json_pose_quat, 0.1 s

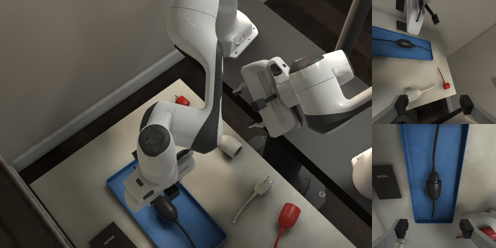R 629 36 160, 0 1 -100, -100 2 0, 78. L 340 33 261, 69 -47 -55, -18 -85 50, 78. Camera 900 482 1393, -31 -39 -86, -76 65 -2
{"right": {"position": [0.629, 0.036, 0.160], "rotation": [0.001, -0.701, 0.713, 0.004], "gripper": 0.078}, "left": {"position": [0.340, 0.033, 0.261], "rotation": [0.275, 0.880, 0.019, 0.387], "gripper": 0.078}}

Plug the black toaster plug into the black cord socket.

{"done": true}
